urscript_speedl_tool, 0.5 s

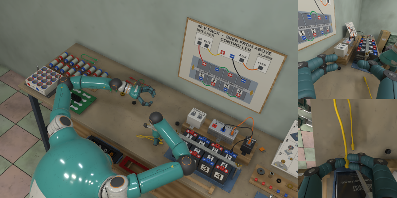R 138 1516 1105, 15 98 15, 35 -19 92, 3, tips 0 -12 131, 12 7 131, -12 10 132. L 101 1364 1278, 94 25 -22, -23 0 -97, 42, tips 0 30 129, 12 -29 131, -12 -29 130. Base. Camera 1603, 4 73 68, 100 -5 0

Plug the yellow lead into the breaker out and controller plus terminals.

speedl(in_tool([-0.016, 0.072, -0.250, -0.41, 0.90, 0.79]), a=5) # right
rq_move(255) # right
set_thumb([0.000, 0.012, -0.015]) # right
set_index([0.000, -0.010, -0.009]) # right
set_middle([0.000, -0.012, -0.011]) # right
speedl(in_tool([0.003, 0.006, 0.012, 0.00, 0.00, 0.00]), a=5) # left
rq_move(170) # left
set_thumb([0.000, 0.000, 0.000]) # left
set_index([0.000, 0.000, 0.000]) # left
set_middle([0.000, 0.000, 0.000]) # left
set_base([0.000, 0.000, 0.000])
